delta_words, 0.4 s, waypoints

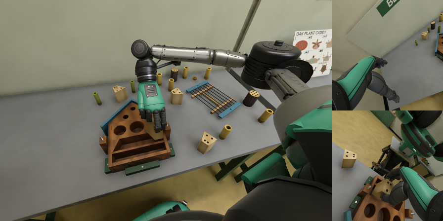R -14 362 276, 1 99 -10, 28 -10 -96, 39, tips 16 21 124, 24 75 125, 6 75 125, -10 43 56, -22 42 51. L -464 107 89, 0 100 0, 32 0 -95, 96, tips 15 12 123, 21 -106 124, 4 -106 125, -13 -107 122, -28 -104 102. Base. Head -28 43. Camera 504, 3 74 67, 100 -5 0

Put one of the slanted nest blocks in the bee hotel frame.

R right 2 down 13 away 1 tipnear 1 ccw 1 tipleft 1 close 14t501517496i499491498m500492498r500500500l501500500 L right 0 B500500500
